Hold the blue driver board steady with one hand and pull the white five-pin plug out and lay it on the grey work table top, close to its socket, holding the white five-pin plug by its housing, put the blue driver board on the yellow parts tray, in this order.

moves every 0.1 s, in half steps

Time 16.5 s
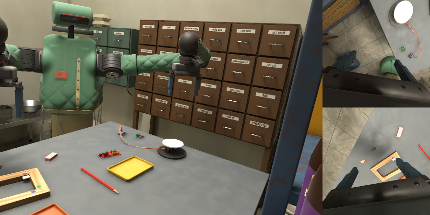C514 R394553399500600500596500528110e281512453 L528545498500600500404500472110e558508620

R497498503500500500494 L496496501500500500492
R510504526498514492500 L482502502500504500500
R534512561496536482488 L461508502502512499484
R548516585497550476500 L444514501504516499500
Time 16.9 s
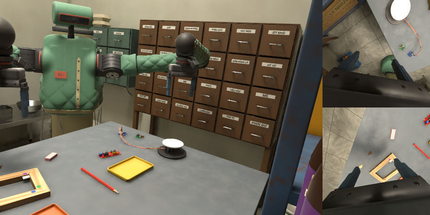C514 R399555406507600498599493511098e278514453 L523546498500600501403500477094e558508619

R553518594499556471495 L437516501504518499492
R552518592501556470500 L440516502504518499500
R553518594503554470494 L441514500504518499492e497482465
R555516594507552468500 L441516500504518499500e496482461
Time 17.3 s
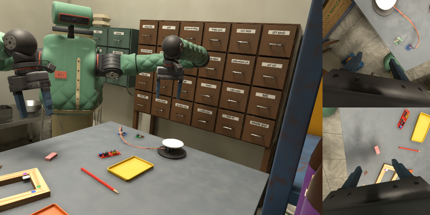C514 R412559426526596491592473472087e274519454 L511550498502600504400502490078e558506614

R552516592509552468494 L440516502503518501492e495482464
R550518593511552467500 L440516502503518501500e494484462
R551516595514550466494 L439516500504518501492e495484458
R553518594516550465500 L439516500504516499500
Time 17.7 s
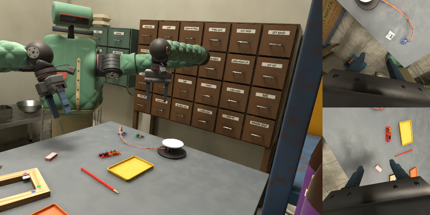C514 R423563445543589485566457439075e273525454 L499554499502600506400502504062e557503608

R553516594518548465494 L439516500504518499492
R553516594522546464500 L442516502504518501500
R553516594523546461494e534560494 L439516500504518501492
R550516593524544463500 L439518500503516501500
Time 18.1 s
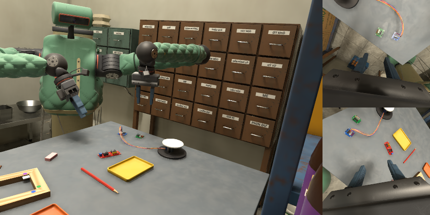C514 R436567464560578479529455415063e279535452 L486559499503600509401502517046e555500600

R551514595528542462494 L439520498503518501494e489486447
R550514593530538461500 L443524499504516501500e489482447
R549514594530538461495 L447528498504514501500
R549520587532536461500 L456534495503512501500
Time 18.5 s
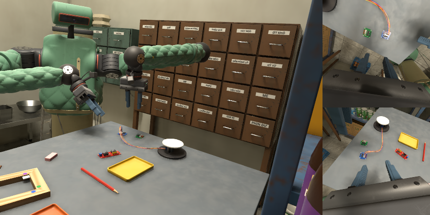C514 R445570481571566476497469405052e290553452 L476564499504599511404501526040e553497590

R548520573532532463500 L466536492501508502500
R544530553530526468500 L470542491500506500500
R539538532522518476500 L472546490500506500500
R535544510514512483500 L479534492
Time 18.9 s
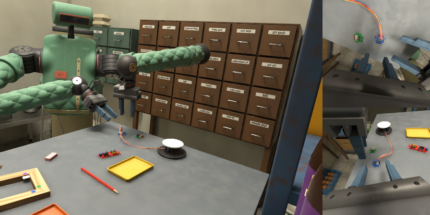C514 R457578492581553473472493404052e301578457 L469574497504599511405500532040e552499582

R533550498512510484500e512576532 L489516497
R523536495509508489500 L496500501500500500500
R510516497505504494500
hold
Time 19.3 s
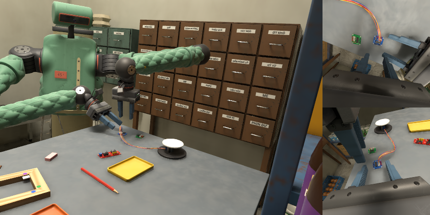C514 R461584491583549472468500405052e303589462 L469575496504599511405500532040e551499581

hold
R498498501
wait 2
R497494503 L496494501
hold
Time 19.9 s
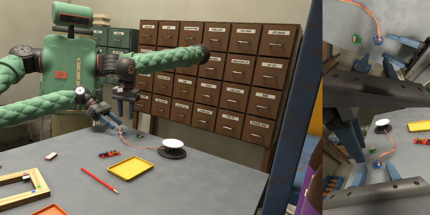C514 R461584491583549472468500405052e303589462 L469575496504599511405500532040e551499581

hold
hold
R508506498500500500495
R517514495500500500491
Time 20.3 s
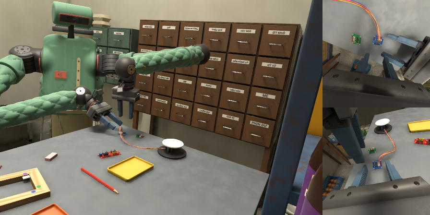C514 R462585491583549472468500405048e304590462 L469575496504599511405500532040e551499581

R521518493
R520518496
R512516498
R506512500 L497496503
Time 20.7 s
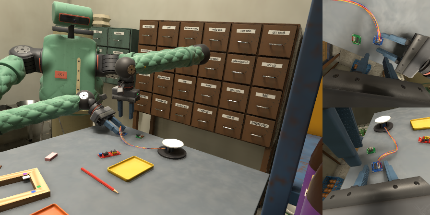C514 R466589490583549472468500405043e306592463 L469575496504599511405500532040e551499581

R500508500
R498508501
hold
hold
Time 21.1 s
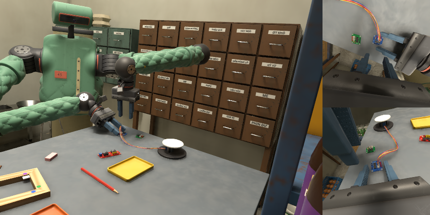C514 R466590490583548472468500405043e306594464 L468575497504599511405500532040e551499581

hold
R499502503500500500460
R499502503500500500460
R499502503501500502460
R500502500501500502469
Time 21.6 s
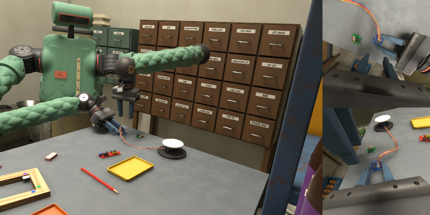C514 R466590490583548472468500405031e306594464 L468575496504599511405500532040e551499581

hold
hold
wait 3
L494510487500500500495e492498475
L488522475e487498460
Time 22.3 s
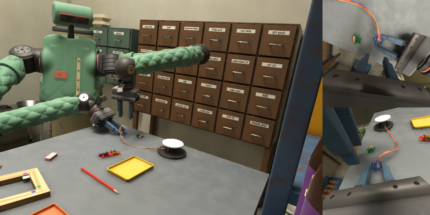C514 R466590490583548472468500405031e306594464 L468576496504599511405500532035e551499579

Re501494496 L486528469500500500494
L487528473
L492528482
L495532491500500500496
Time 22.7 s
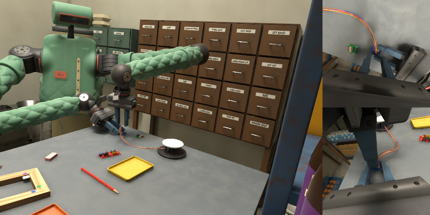C514 R466590490583548472468500405031e306593463 L466583490504599512405500532029e548500572

L497530499
L496526501
L498520501
L498510501
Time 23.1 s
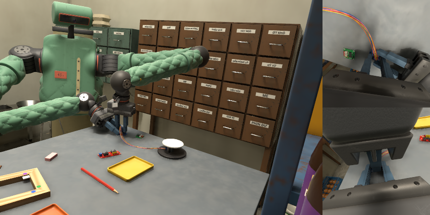C514 R466590490583548472468500405031e306593463 L466589489504599512405500532025e548503571

hold
L498498501500500500497
L498498501500500500495
hold
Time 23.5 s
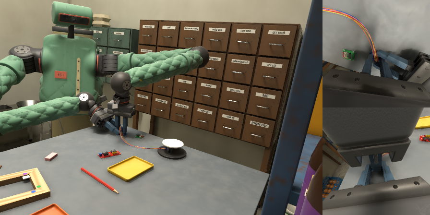C514 R466590490583548472468500405031e306593463 L466590489504599512405500532020e549503570

L499496503499500498493
hold
L497496503500500500494
hold
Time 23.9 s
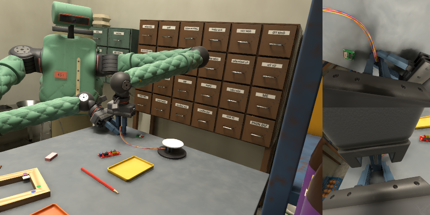C514 R466590490583548472468500405031e306593463 L466590489504599512405500532014e549503570

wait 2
R498504501
R498506501 L497492503
R498508501 L497490503
R500512500 L497486503
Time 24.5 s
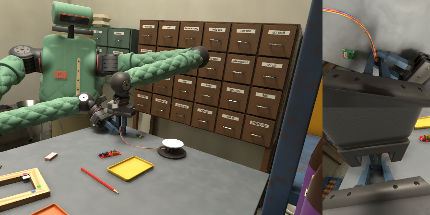C514 R466590490584547472468500405031e306594464 L466590489504599511405500532014e549503570

L497482503
L496478501
R500514500 L498476501e497488497
L498478501
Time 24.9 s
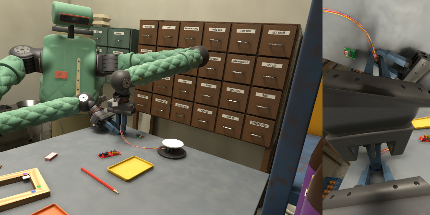C514 R466590490584547472468500405031e305594464 L466587489504599512405500532014e548502571

R500510500 L498482501
R500508500 L498484501
R500504500 L498482501
R500500500 L498480501
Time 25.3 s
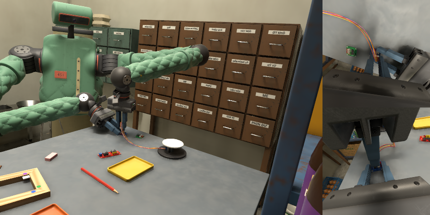C514 R466590490583547472468500405031e306594464 L466584489504599512405500532014e548500572

hold
hold
hold
L492492482
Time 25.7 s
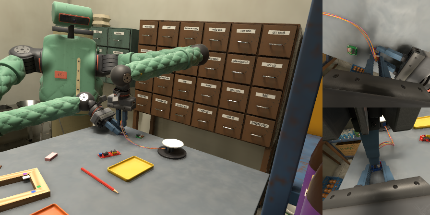C514 R466590490583548472468500405031e306593463 L466583489504599512405500532014e548500572

L488488462
L485492452
R498500501 L486502454e478494450
L489514466e482502457
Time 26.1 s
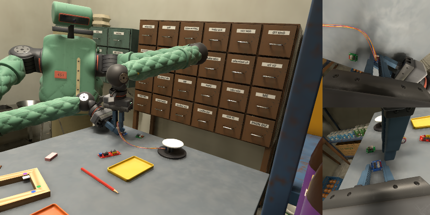C514 R466590490583548472468500405031e306593464 L463582480504599512405500532014e544498564

L493524479
L496532493
L497534499
L498526501
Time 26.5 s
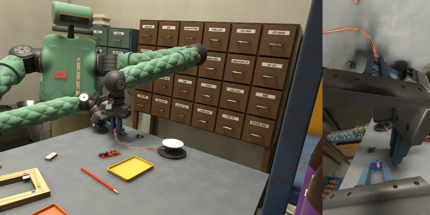C514 R466590490583548472468500405031e306593464 L463589477504599512405500532014e543501560

L496514501
L498502501
L498500501
hold
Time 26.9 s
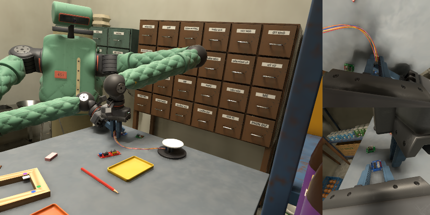C514 R466590490583548472468500405031e306593464 L462591477504599512405500532014e543502559

hold
L498496501500500500516
hold
hold
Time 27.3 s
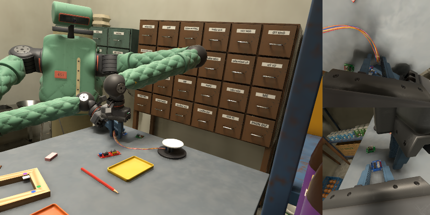C514 R466590490583548472468500405031e306593464 L462591477504599512405500532030e543502559

hold
L499492503
L501466502
L502434499e499476509
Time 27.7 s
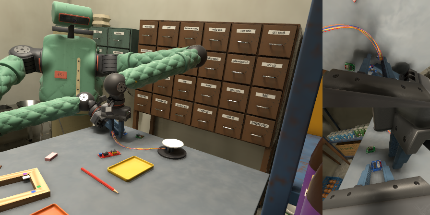C514 R466590490583548472468500405031e306593464 L463589477504599512405500532030e544501560

L504418499e494468508
L507418502e498472513
L518426509e502482520
L531438519e511490534
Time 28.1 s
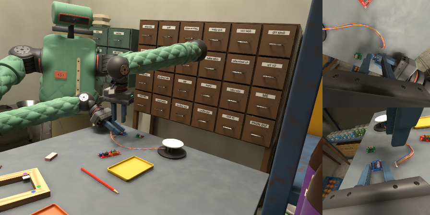C514 R466590490583548472468500405031e306593464 L465572478504599512405500532030e544495565

L549456535e521502554
L565466547e529514571
L574474554e532522580
L577476557e528524583
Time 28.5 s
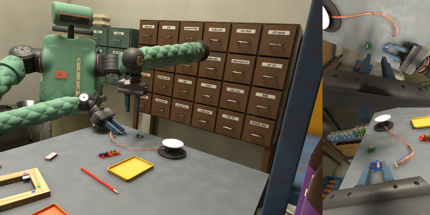C514 R466590490583548472468500405031e306593464 L479565486503599511405500532030e550496581

L579478559e527530586
L579478557e523530585
L579478559e518530582
L579476559
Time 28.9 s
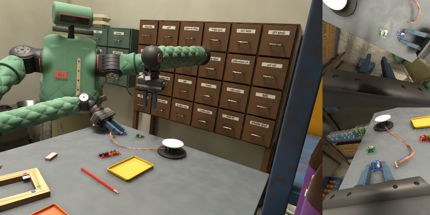C514 R466590490583548472468500405031e306593464 L496561498504599511405500532030e556502601

L579476559
L579476557
L579476557
L573478552e503534564
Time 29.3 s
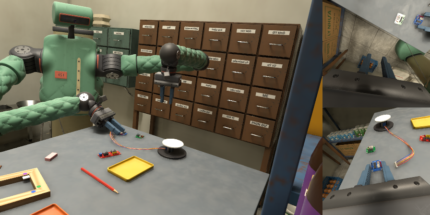C514 R466590490583548472468500405031e306593464 L514556509503599511405500532030e559511620

L544484534e501518535
Le501504508
hold
hold
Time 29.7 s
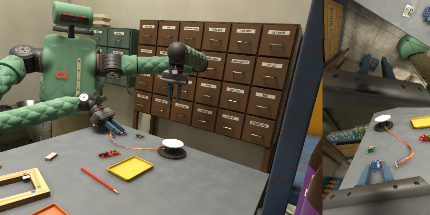C514 R466590490583548472468500405031e305593464 L520555514504599512405500532030e559514625

R495472497
R492442494e509460481 L499498503
R490424495 L499496503
R491426492
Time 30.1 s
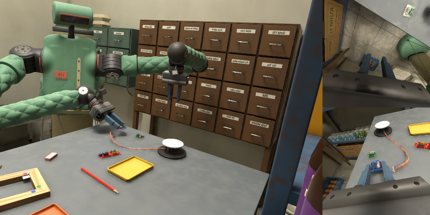C514 R465581489583549472468500405031e306587460 L520555514504599512405500532030e559514625

R497436478
R504448461e501456483
R513468441500498500500
R522480424500496500500
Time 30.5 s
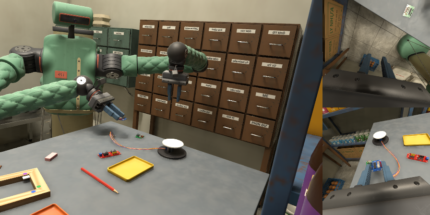C514 R466571480583549472468500405031e306578457 L520555514504599512405500532030e559514625

R529492411499496498500e497474490
R532494402499496498500
R530494402500496500500
R531494400500496500500
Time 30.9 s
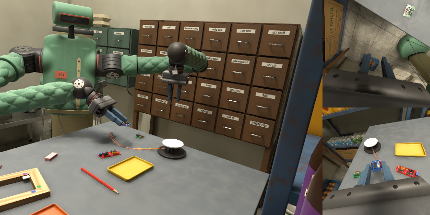C514 R472570460584549475471500404031e305572455 L520555514504599512405500532030e559514626

R531494400e518472492
R533494399497496499500e522466491
R532494402e527468492
R532496402500496500500
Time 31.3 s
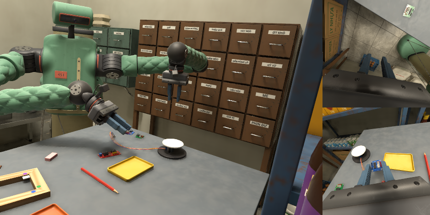C514 R479570439584548477474500403031e309565453 L520555514504599512405500532030e559514626

R528500409
R525508419500498500500
R519526440499498498500
R511542457
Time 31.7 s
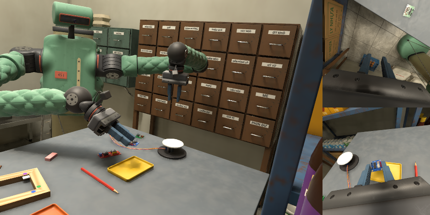C514 R485573421585549480476500403031e314563452 L520555514504599512405500532030e559514626

R505556471e521526508
R503556482e517522507
R499538492e514518506
hold
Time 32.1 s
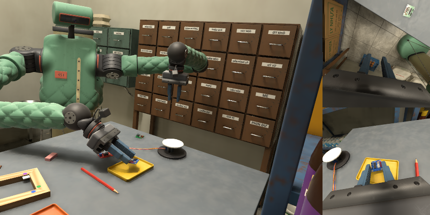C514 R486584417585548479476500403031e315567454 L520555514504599512405500532030e559514626

R499496503
hold
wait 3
R497496503
hold
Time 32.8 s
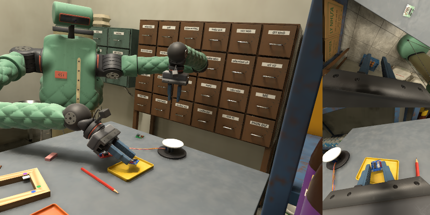C514 R486584417585548479476500403031e315567454 L520555514504599512405500532030e559514626

hold
hold
R494512495
R493526492
R494526494
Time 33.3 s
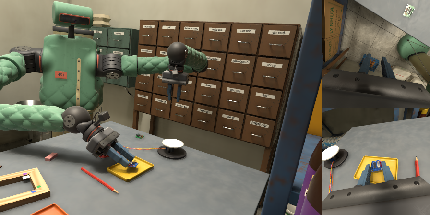C514 R485587416585548479476500403031e315569454 L520555514504599512405500532030e559514626

R497512499
R499504503
hold
hold
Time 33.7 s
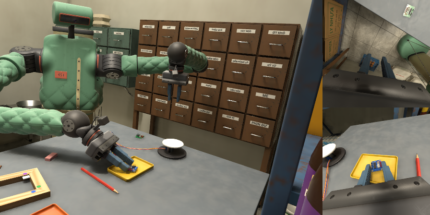C514 R485589415585548479476500403031e315570454 L520555514504599512405500532030e559514626

hold
R496496501500500500513
hold
hold
hold
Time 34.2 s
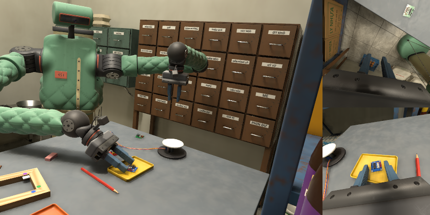C514 R485589415585548479476500403044e315570454 L520555514504599512405500532030e559514626

R497486503
R491468505
R483450505
R475440506
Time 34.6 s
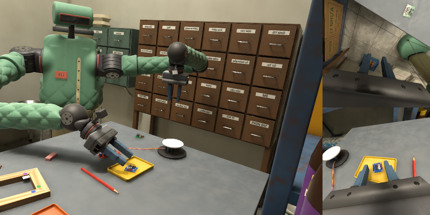C514 R483582416585548479476500403044e313568454 L520555514504599512405500532030e559514626

R464432507 L496496501
R457428509e472464490
R451422511
R450418514
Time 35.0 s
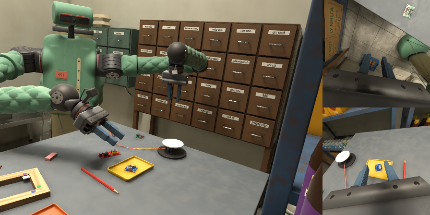C514 R476569418585548479476500403044e305560452 L520555514504599512405500532030e559514626

R459438511
R479466507
R494492502
hold
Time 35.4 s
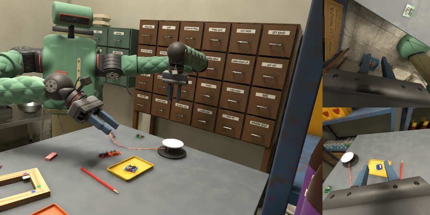C514 R471562419585548479476500403044e301557451 L520555514504599512405500532030e559514626

hold
hold
hold
hold
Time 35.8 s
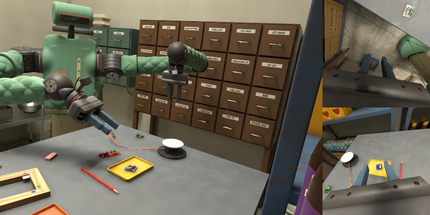C514 R471562419585548479476500403044e301557451 L520555513504599512405500532030e559514626

hold
hold
hold
hold
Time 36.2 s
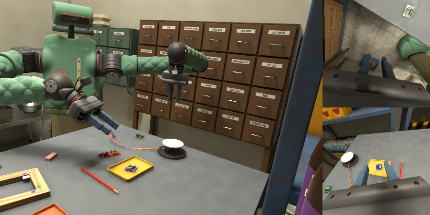C514 R471562419585548479476500403044e301557451 L520555513504599512405500532030e559514626

hold
hold
hold
hold
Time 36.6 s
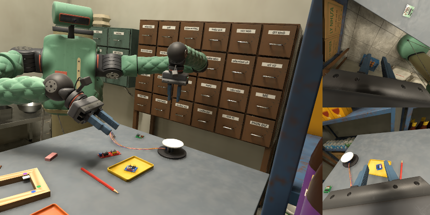C514 R471562419585548479476500403044e301557451 L520555513504599512405500532030e559514626

done
